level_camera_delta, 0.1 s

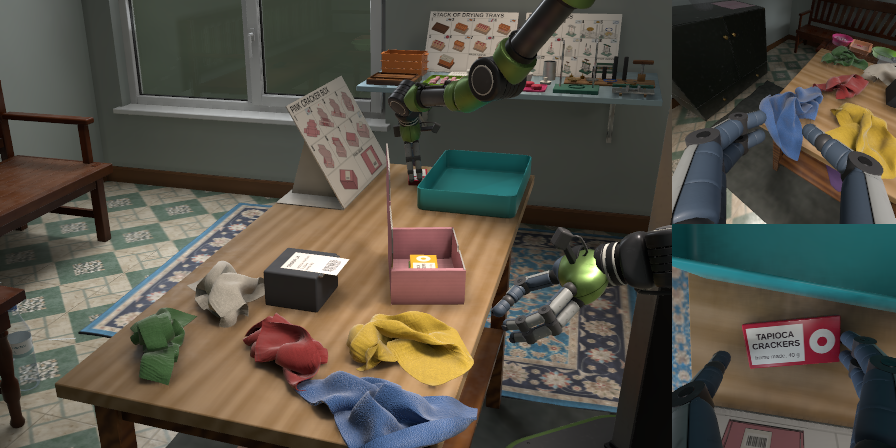R 212 655 2071, 13 99 0, -8 1 -100, 121, tips 0 -69 146, 12 69 146, -12 69 146. L 231 516 929, -86 50 -12, -13 0 99, 40, tips 0 29 146, 12 -28 146, -12 -28 147. Base. Camera 1466, -1 37 93, 100 2 0

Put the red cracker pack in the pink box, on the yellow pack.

R502508498499500499501t500499500i500500500m500499500 L500500501500500500501t500499500i500500500m500501500 B500500500
